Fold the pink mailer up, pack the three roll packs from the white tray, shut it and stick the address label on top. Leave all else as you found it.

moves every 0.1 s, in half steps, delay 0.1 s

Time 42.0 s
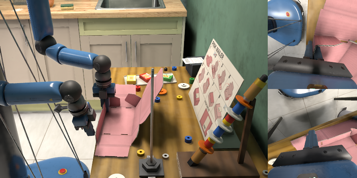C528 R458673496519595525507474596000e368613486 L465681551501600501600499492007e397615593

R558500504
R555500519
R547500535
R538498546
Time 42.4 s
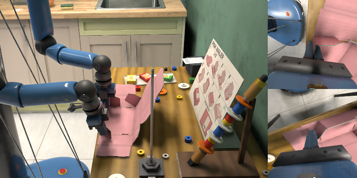C528 R470673500519595524507474596000e379614485 L465681551501600501600499493007e397615593

R524498555
R509500558
R496500554
R486500547
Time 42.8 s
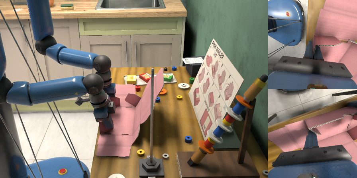C528 R472673512519595524507474596000e382615484 L465681551501600501600499493007e397615593

R488500530
R498500508
R522494473504500500500
R546486443509500500500
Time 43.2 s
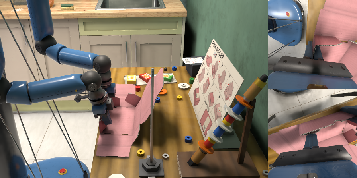C528 R472672513520595525507473596000e382615484 L465681551501600501600499492007e397615593

R548488426519500498500
R537494420528500498500
R533498416530500497500
R539498412529500496500
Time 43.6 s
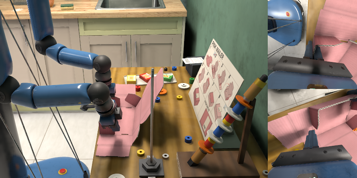C528 R481670496521588543507455589000e391615484 L465681551501600501600499492007e397615593

R559500427521502497500
R580504446515502496500
R589510479513502496500
R582514510515502496500
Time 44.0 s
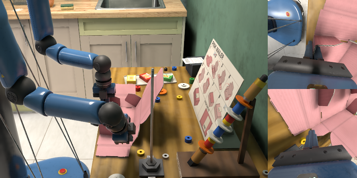C528 R497671484524580555506442581000e409612478 L465681551501600501600500492007e397615593

R553524542522500500500
R521532562529498501500
R502524546520498501500
R497510519
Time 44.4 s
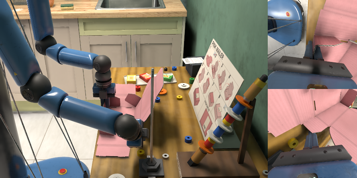C528 R504676493523570568505430571000e418609475 L465681551501600501600500492007e397615593

hold
hold
R476498499
R453490495
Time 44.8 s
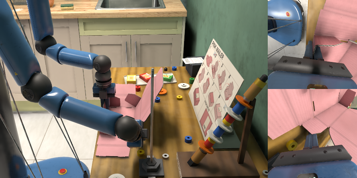C528 R503675493523569568505429570000e417609476 L465681551500600501600500492007e397615593

R441488502497500501500
R445484513495500502500
R453484528488500501500
R462488539484500501500
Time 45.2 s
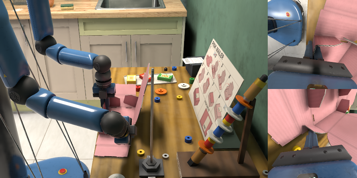C528 R491672496523573565506433574000e403613480 L465681551500600501600500491007e397615593

R474492547483500503500
R486496551483498503500
R500500554481498502500
R510504552481500502500
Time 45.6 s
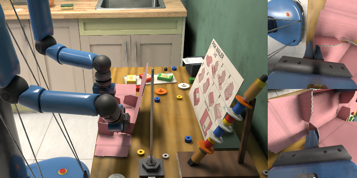C528 R487671506522582553506444583000e396614484 L465681551500600501600500491007e397615593

R519508547486500502500
R525510539
R518508522
R501502507500500500500
